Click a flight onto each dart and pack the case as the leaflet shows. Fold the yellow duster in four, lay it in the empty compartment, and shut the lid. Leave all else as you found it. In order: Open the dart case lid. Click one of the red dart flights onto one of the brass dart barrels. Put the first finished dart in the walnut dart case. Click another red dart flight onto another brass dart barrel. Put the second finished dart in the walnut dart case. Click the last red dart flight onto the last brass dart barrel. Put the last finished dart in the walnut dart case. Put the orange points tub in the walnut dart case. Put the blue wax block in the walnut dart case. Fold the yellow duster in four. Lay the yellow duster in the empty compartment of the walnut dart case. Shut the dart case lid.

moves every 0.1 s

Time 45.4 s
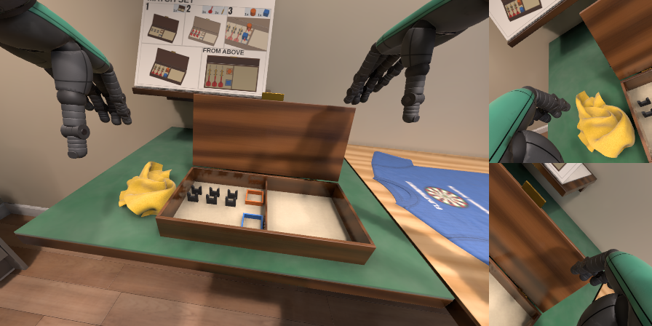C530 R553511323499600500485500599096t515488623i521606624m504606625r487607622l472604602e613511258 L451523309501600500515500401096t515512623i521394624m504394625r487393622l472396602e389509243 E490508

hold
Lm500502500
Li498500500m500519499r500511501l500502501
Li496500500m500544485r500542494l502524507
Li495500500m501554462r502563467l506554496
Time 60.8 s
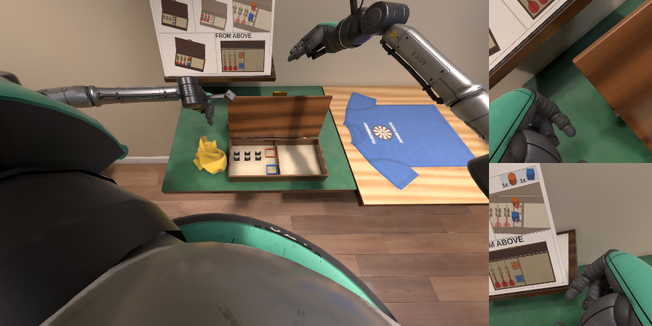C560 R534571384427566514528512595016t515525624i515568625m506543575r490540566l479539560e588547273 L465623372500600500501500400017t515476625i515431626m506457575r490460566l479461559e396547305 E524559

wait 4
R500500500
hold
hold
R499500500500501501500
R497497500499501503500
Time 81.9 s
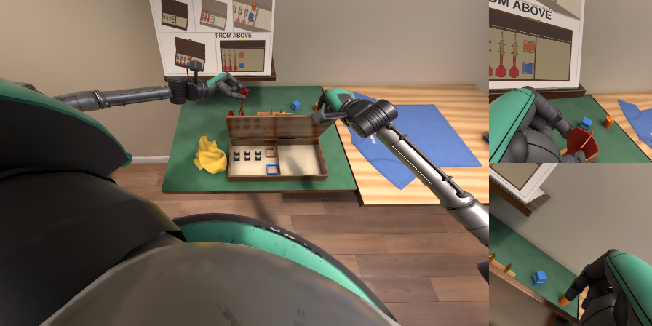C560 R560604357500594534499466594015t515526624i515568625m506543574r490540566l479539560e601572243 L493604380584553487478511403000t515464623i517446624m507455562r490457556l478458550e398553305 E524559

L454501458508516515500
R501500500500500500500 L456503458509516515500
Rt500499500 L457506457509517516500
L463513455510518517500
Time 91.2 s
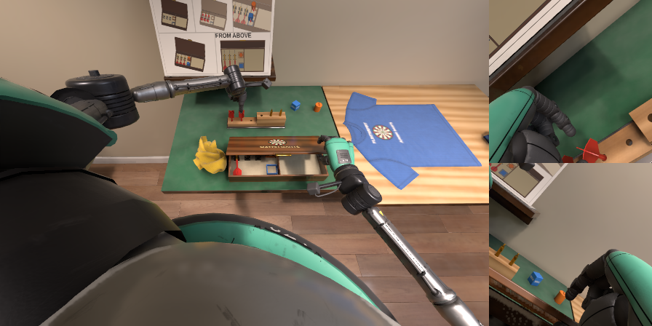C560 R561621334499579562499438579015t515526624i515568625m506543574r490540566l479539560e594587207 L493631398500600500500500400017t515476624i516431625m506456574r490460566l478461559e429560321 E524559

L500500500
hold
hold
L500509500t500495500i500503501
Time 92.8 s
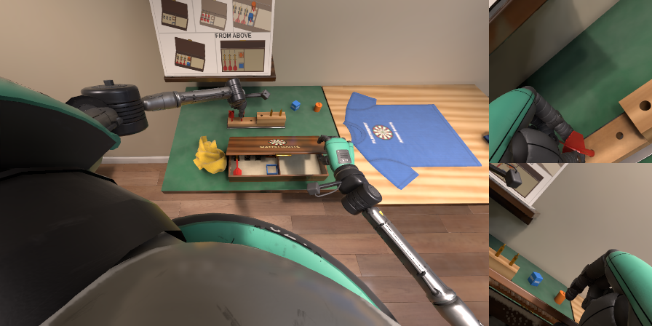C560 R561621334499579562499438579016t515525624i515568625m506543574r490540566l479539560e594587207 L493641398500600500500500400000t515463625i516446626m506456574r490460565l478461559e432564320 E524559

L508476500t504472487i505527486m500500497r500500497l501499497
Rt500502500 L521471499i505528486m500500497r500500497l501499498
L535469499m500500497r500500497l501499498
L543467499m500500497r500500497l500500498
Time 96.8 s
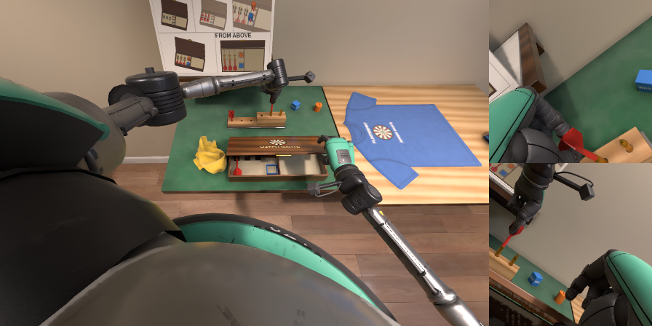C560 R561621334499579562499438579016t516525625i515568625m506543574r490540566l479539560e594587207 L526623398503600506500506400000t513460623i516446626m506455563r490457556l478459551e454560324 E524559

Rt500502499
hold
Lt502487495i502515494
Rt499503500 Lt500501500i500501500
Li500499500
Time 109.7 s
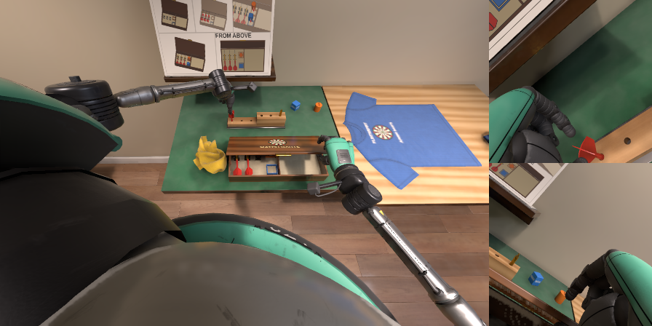C560 R561621334499579561499439579016t515525624i515568625m506543574r490540566l479539560e595586208 L482635398500600500500500400013t515473624i515432625m507456574r490459566l479461560e421561318 E524559

L500521500t500497500i500503500e507505500
L500516499i500503500
L500508500t500497500i500503500
Li500503500
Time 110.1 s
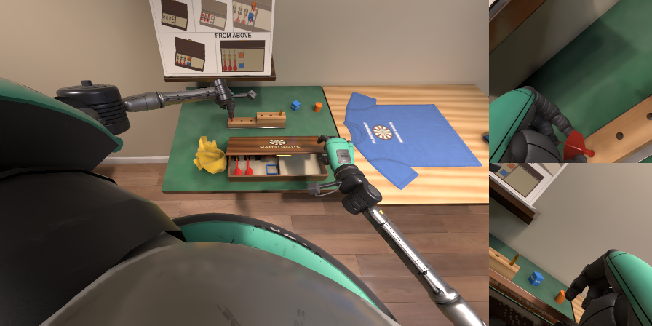C560 R561621334499579561499439579016t515525624i515568625m506543574r490540566l479539560e594586208 L481642398500600500500500400009t515469624i515435625m507456574r490459566l479461560e424562318 E524559

Lt500497500i500503500
Lt500497500i500504500
Rt501502500 Li500504500
L500498500t499497500i500504500
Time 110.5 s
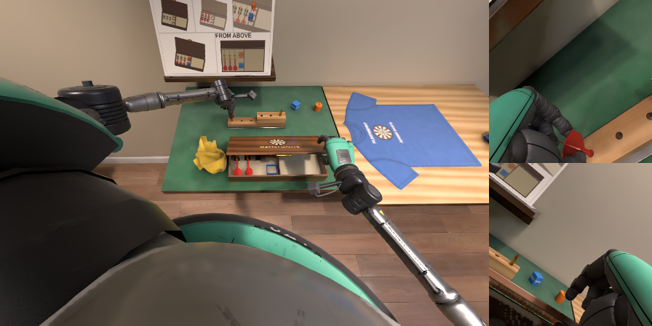C560 R561621334499579561499439579016t515525624i515568625m506543574r490540566l479539560e594586208 L482642398500600500500500400003t515466624i516440625m507456574r490459566l479461560e424563318 E524559

L500495500t500497500i501504500
L501487500t500497500i501504500
Rt500502499 L505480500t500497500i500504500
L520478500t500497499i500504499
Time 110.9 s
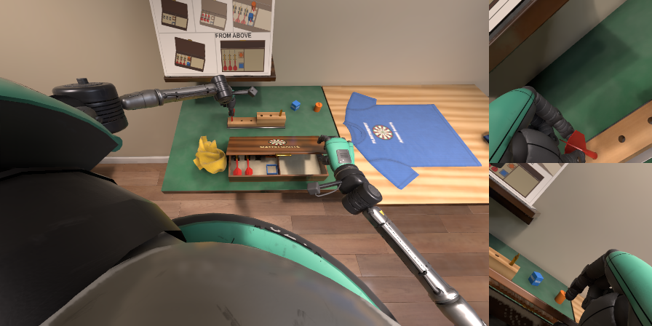C560 R561621334499579561499439579016t515526624i515568625m506543574r490540566l479539560e595586208 L483637397500600500500500400000t515464624i516443626m507456574r490459566l479461560e423561318 E524559

L536479500t501487495i502513494m500500498r500500497l500499498
L546479499t503477490i504522489m500500497l501500497
L548479499t504474489i505524488m500500497r500500497l501500497
L549479499i504522489m500500497r500500497l501500497e536495510
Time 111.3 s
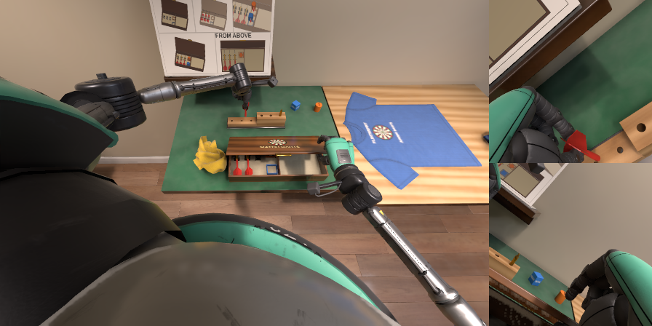C560 R561621334499579561499439579016t515526624i515568625m506543574r490540566l479539560e594586208 L500628397500600500500500400000t515461623i517446624m507456571r490460564l479461557e434561322 E524559

Rt500501500 L549478500t504476489m500500497r500500497
L548478500i504523488m500500497r500500497l500500498
L548480499m500500497r500500497l500500498
L546484499501500500500
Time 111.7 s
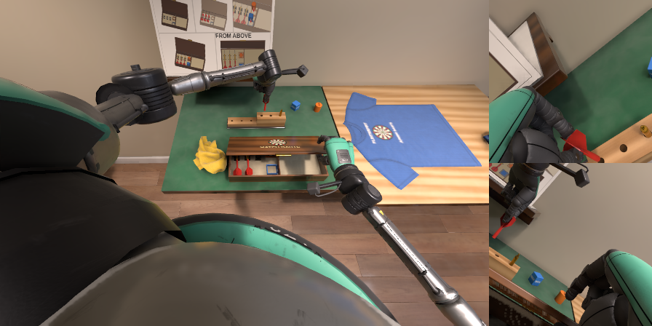C560 R561621334499579561499439579016t515525624i515568625m506543574r490540566l479539560e594586208 L518621398500600500500500400000t515460623i517446625m507456568r490460560l479461555e451558325 E524559

L542490499502500499500m500500497r500499497l500499498
L532498499503500499500
Rt500502500 L522503499504500499500m500500497
L511504499m500499498r499499499l500499499
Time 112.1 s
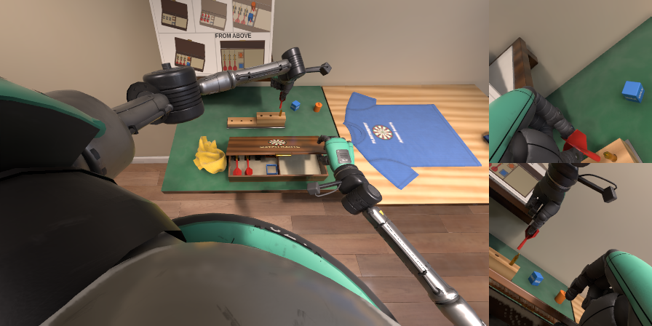C560 R561621334499579561499439579016t515525624i515568625m506543574r490540566l479539560e594586208 L535618397501600504500504400000t515460623i518446625m507456564r491459557l479460552e464558323 E524559

hold
hold
Lt505477489r500499499l500499499
L499500500501500500500
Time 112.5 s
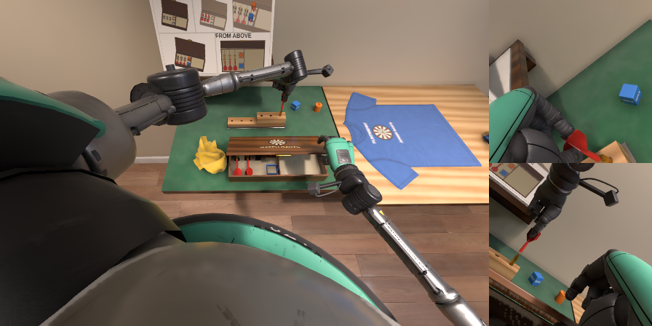C560 R561621334499579561499439579016t515525624i515568625m506543574r490540566l479539560e595586208 L536618397501600505500505400000t515460623i518446625m507455563r490458557l478459551e466558323 E524559

L500501500504500501500
L501502500506500501500
hold
hold
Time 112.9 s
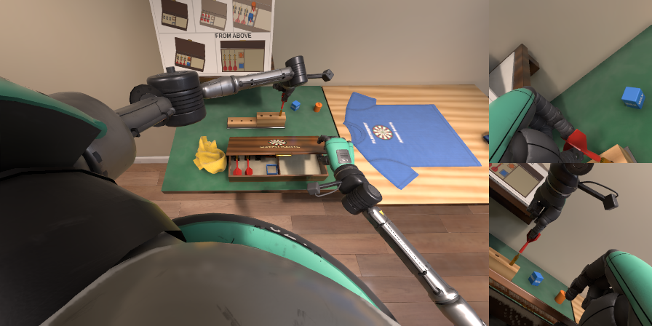C560 R561621334499579561499439579016t515525624i515568625m506543574r490540566l479539560e594586208 L537619398500599510500510401000t515460623i518446625m507455563r490458556l478458551e465559323 E524559

Rt500503500
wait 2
L500501500
L499502501499500499500
Rt500502499 L499502501
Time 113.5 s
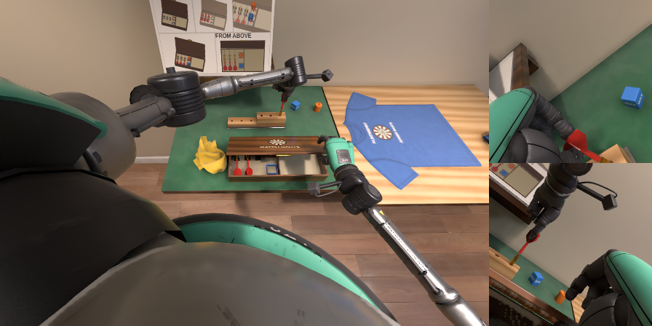C560 R561621334499579561499439579015t515526625i515568625m506543574r490540566l479539560e594586208 L536620398501600510500510400000t515460623i518446625m507455563r490458556l478458551e465559323 E524559

L499502501499500499500
L500503500
L500503499
L500504499t506477489
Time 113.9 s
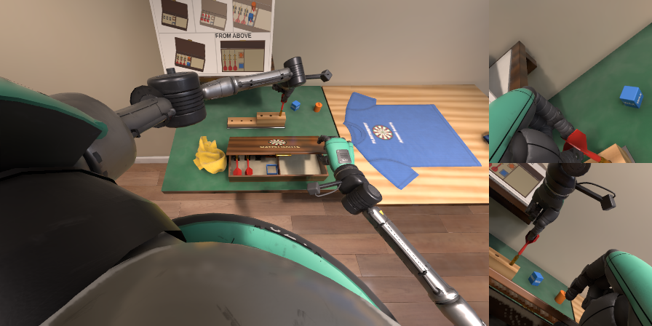C560 R561621334499579561499439579015t515526624i515568625m506543574r490540566l479539560e594586208 L537620398502600509500509400000t515460623i518446625m507455563r490458556l478458551e465559322 E524559

Rt500501500 L500506500
L500510500e502500499
L499514500
L498517500
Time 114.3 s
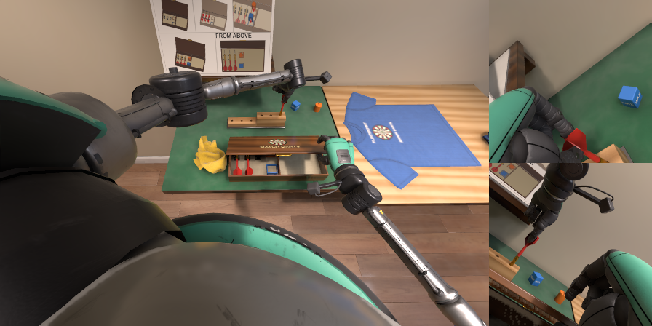C560 R561621334499579562499438579016t515525624i515568625m506543574r490540566l479539560e595586209 L537622399502600510500510400000t515460623i518445625m507455563r490458556l478458551e466559323 E524559

L498521500
L499522500t503478490
L498526499
hold
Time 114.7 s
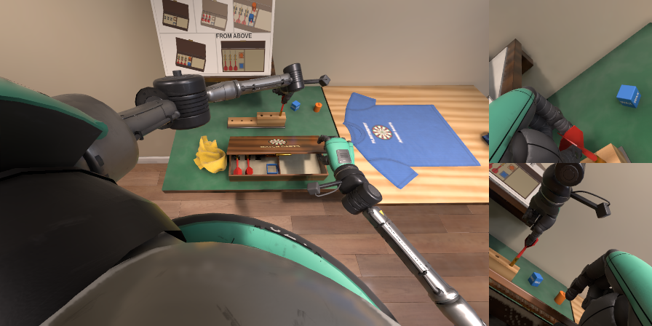C559 R561621335499579562499438579016t515525624i515568625m506543574r490540566l479539560e595586210 L538624399503599511500511401000t515458622i518444625m507455563r490458556l478458551e468560323 E524559

Rt500502499 L497523500
L497523500
L497522499
L497516499
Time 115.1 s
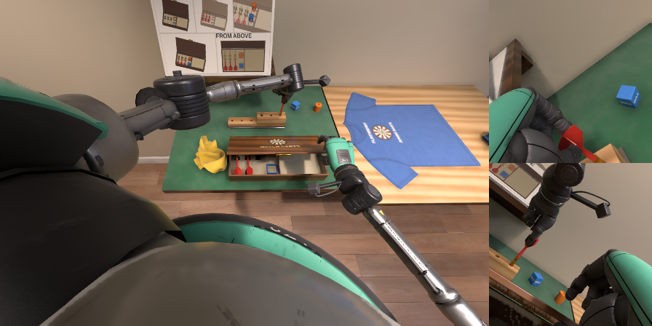C559 R561621335499579562499438579016t515525624i515568625m506543574r490540566l479539560e595586209 L538624399503599511500511401000t515457621i517444625m507455563r490458556l478458551e468560323 E524559

L497509499
L497503500
Rt500502500 L498498501
L499497500
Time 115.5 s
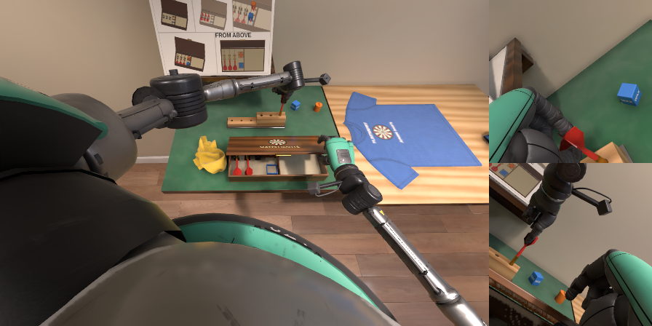C560 R561621334499579561499439579016t515525624i515568625m506543574r490540566l479539560e594586208 L537623398502600509500509400000t515458622i518444625m507455563r490458556l478458551e466560322 E524559

hold
hold
Rt500503500
hold
hold
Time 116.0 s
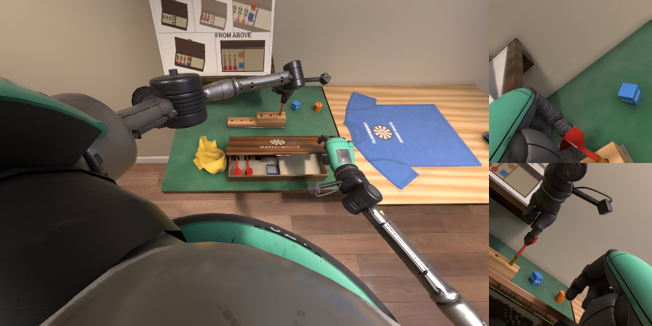C560 R561621334499579561499439579016t515525624i515568625m506543574r490540566l479539560e595586208 L537623398501600509500509400000t515458622i518444625m507455563r490458556l478458551e466559322 E524559

Lt502489496i501513495
Lt500501500i500501500
Li500499500
Lt500502500i500499500
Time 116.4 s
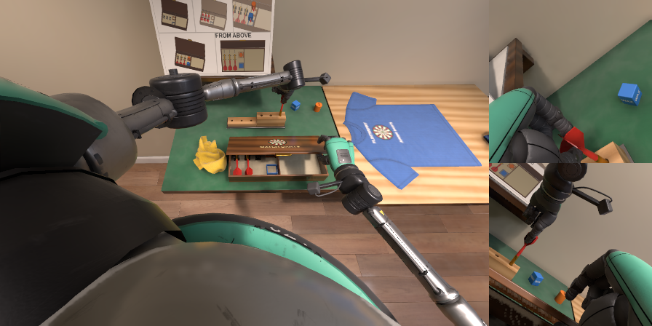C560 R561621334499579561499439579015t515526624i515568625m506543574r490540566l479539560e595586208 L537623398502600509500509400000t514460622i517443625m507455563r490458556l478458551e466559322 E524559

Li500498500
Lt500502500i500498500
Lt501508501i499494500m500502503r500500503l500501503
Lt501511502i498493500m500500506r500501504
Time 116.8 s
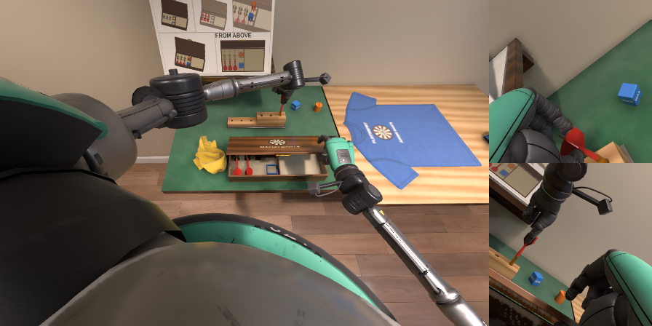C560 R561621334499579561499439579015t515526624i515568625m506543574r490540566l479539560e595586208 L537623398501600509500509400001t514464623i517439625m507456564r490458557l478458551e466559322 E524559

Rt500502500 Lt501508502i498495500m500500507r500503504l501502506
Li499499500m500500504r500501505l500501503
L499500500500500496500m500500502r500501505l500500503
L498501500499501489500m500500502r500500504l500500502
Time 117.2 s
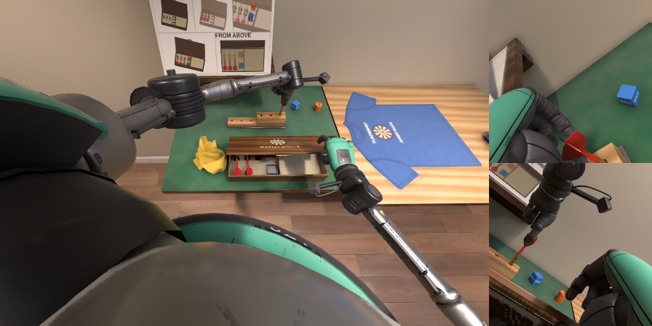C560 R561621334499579561499439579015t515526625i515568625m506543574r490540566l479539560e594586208 L536623398506599509500509400011t515472624i515435625m507456570r490460564l478460557e465560322 E524559

Rt500501499 L496502501499501482500
L495502501499501477500m499500502r500500501e464509500
L494502501498501474500m499500502r500500501l501500501
L495502500498501473500
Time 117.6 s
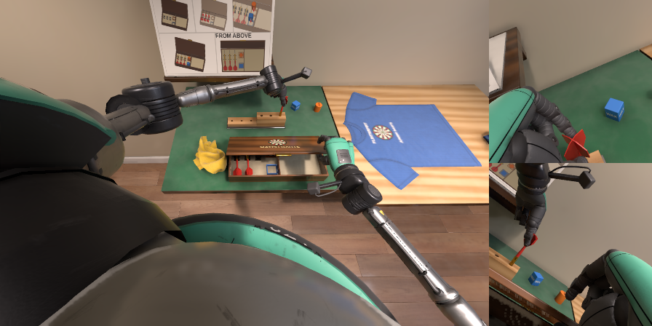C560 R561621334499579561499439579016t515525624i515568625m506543574r490540566l479539560e595586208 L536624398539592506501506400011t515472625i515435625m506456573r490460566l479460558e451564322 E524559

L496503500498501473500m500500502
L496503500498502473500l500501501
L496504501498502473500
Rt500502500 L496504501498501474500
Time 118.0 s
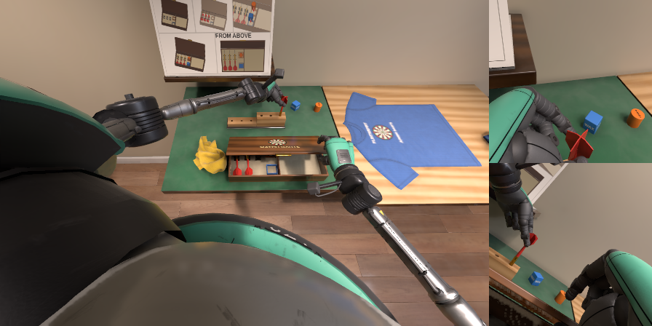C560 R561621334499579561499439579016t515525624i515568625m506543574r490540566l479539560e594586208 L536624398571570503501503400011t515472625i515435625m506456574r490460566l479461559e441570318 E524559

L497505500498501474500
L498505500498501473500
L498505501498501475500
L497503502499500479500e511498503
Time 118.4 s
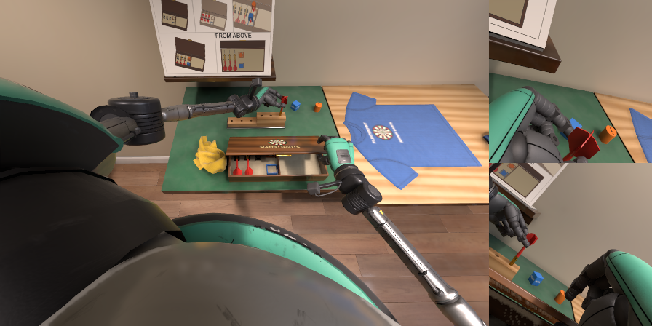C560 R561621334499579561499439579016t515525624i515568625m506543574r490540566l479539560e595586208 L535625398592540501500500400011t515472625i515435625m506456574r490460566l479461560e441569318 E524559

L499501500500500486500
L500501498
L500499499500501498500
hold
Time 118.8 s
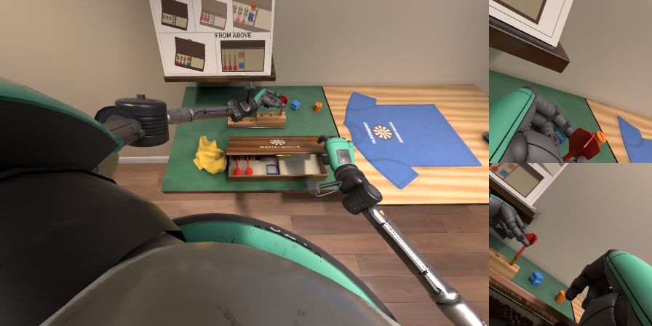C560 R561621334499579561499439579016t515525624i515568625m506543574r490540566l479539560e595586208 L535625398595531500500500400011t515472625i515435625m506456574r490460566l479461560e443570318 E524559

L500500500500500500500
Lt500495500i500505500
Rt501502500 L500500500
Lt500495500i500505500
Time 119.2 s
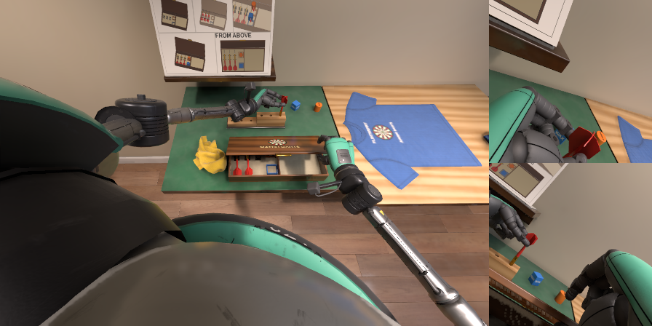C560 R561621334499579561499439579016t515525624i515568625m506543574r490540566l479539560e595586208 L535625398595531500500500400005t515468625i516439626m506456574r490460566l479461560e444570318 E524559

Lt500495500i501505500
Lt500497500
Lt501490497i502510497m500500499r500500499l500500499
Lt502480492i503520491m500500497r500500497l501500497
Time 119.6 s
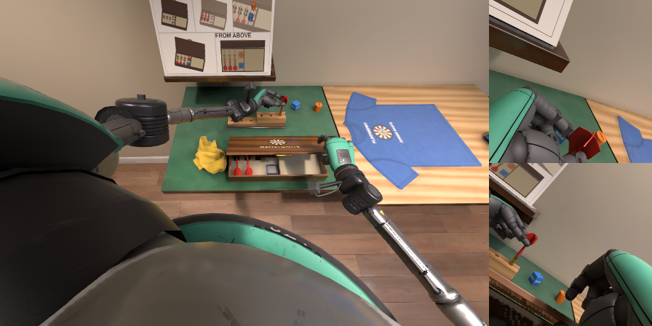C560 R561621334499579561499439579016t515525625i515568625m506543574r490540566l479539560e595586208 L535625398595531500500500400001t515465625i516442626m506456574r490460566l478461559e444570318 E524559

L500499500t503472487i505527486
L500493500i505524488m500500497r500500497l501499497
L500482500i504522490m500500497r500500497l501499497
L499471500t502476490m500500497r500500497
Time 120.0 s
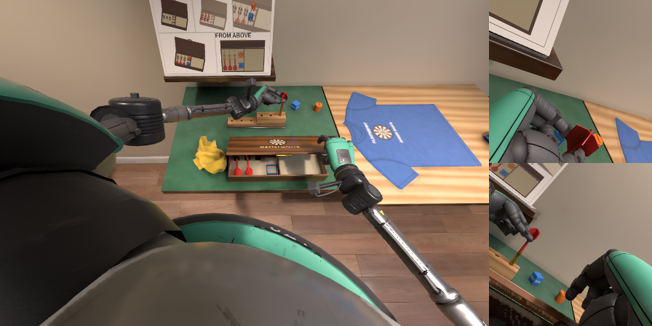C560 R561621334499579561499439579016t515525625i515568625m506543574r490540566l479539560e594586208 L535620398595531500500500400000t516463623i517444624m506456570r490460561l479460555e441570318 E524559

L497462499m500500497r500500497l500500498
L486466492503502504500
L468479481508506512500m500500497r500499497l500500498
Rt500501499 L454492473512508518500
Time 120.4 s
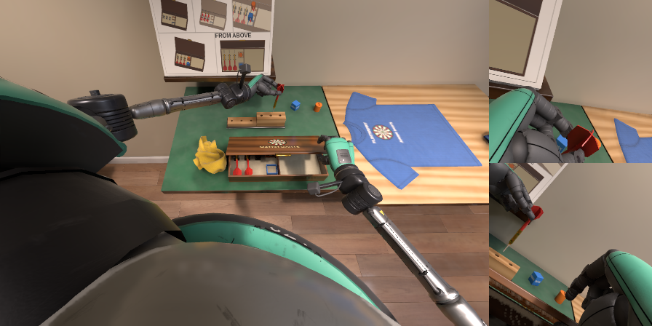C560 R561621334499579561499439579016t515525625i515568625m506543574r490540566l479539560e594586208 L526609393591542498495507400000t515463623i517444624m506456566r490460558l479460553e425566316 E524559

L449497469514509522500t503476489m500500497l500499498
L449499467514510524500t504476489m500500497r499499499
L450499467515511526500
Rt500502500 L450501466515512528500
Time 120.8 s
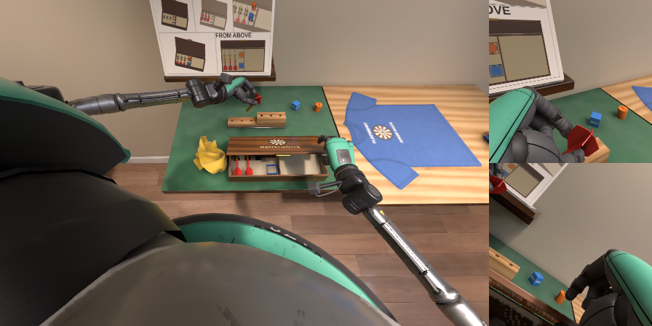C560 R561621334499579561499439579016t515525624i515568625m506543574r490540566l479539560e595586208 L504609380569572500476523406000t516463623i517444624m506456563r490459557l478459551e404556309 E524559

L450501466515513529500m500499499r500499499l500499500
L451501466514513530500
L452502466513514532500
R500495504499500500500 L455505464512516532500
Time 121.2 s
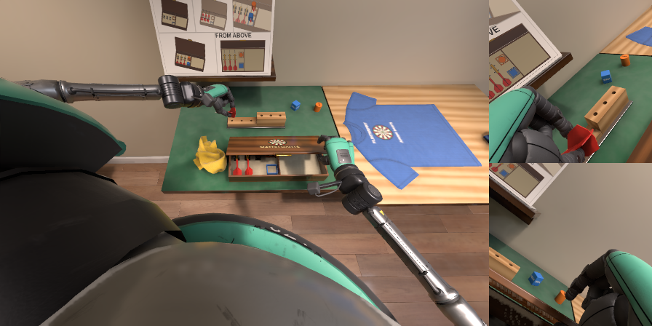C560 R561621334499579561499439579016t515525624i515568625m506543574r490540566l479539560e595586208 L482610366531595508447524418000t516463623i517444624m506455562r490458556l478458551e390540300 E524559

R500488511496500500500 L460510460509518532500
R500480520493500500500 L468516457506520531500
R500473528490500500500 L477521454504521528500
R500472534487500500500t500503500 L486526453501521525500
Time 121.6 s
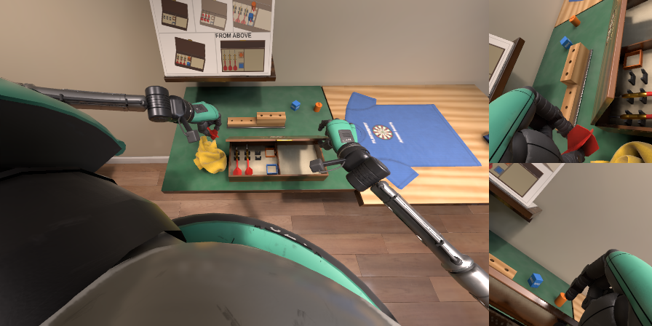C560 R561612344499585552499448585016t515525624i515568625m506543574r490540566l479539560e601580220 L468617347492599514421502439000t516463623i517444624m506455562r490458556l478458551e384532293 E524559

R499475538485500499500 L492528453499521522500
R499480536486500499500e503476551 L504528455498522517500
R499485528489500500500 L518528459498521512500
R500490517493500500500 L533524469499519507500
